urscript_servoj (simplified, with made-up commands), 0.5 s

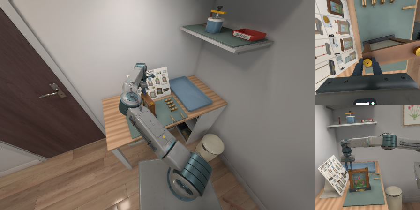R joints -42 75 -77 60 -110 -86 60, 704 158 208, 0 0 -100, -97 -24 0, 25. Torso joints 601. Camera 1 138 811, 66 -9 -74, -14 -99 0
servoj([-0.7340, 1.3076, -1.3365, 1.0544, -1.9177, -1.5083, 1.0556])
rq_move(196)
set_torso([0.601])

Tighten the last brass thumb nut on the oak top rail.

servoj([-0.7353, 1.3195, -1.3473, 1.0520, -1.9019, -1.5110, 1.1351])
rq_move(254)
